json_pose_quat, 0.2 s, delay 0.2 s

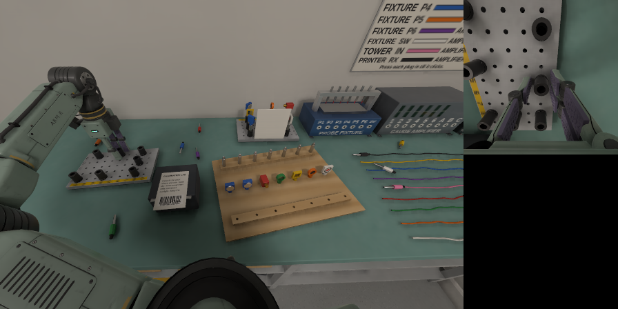R 756 260 38, 0 0 -100, 99 -13 0, 31. Base. Camera 235 -20 451, 69 -18 -70, -25 -97 0
{"arm": {"position": [0.756, 0.260, 0.038], "rotation": [0.001, 0.750, 0.661, 0.001], "gripper": 0.031}, "base": [0.000, 0.000, 0.000]}

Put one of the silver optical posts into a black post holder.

{"arm": {"position": [0.756, 0.258, 0.052], "rotation": [0.002, 0.750, 0.661, 0.000]}}
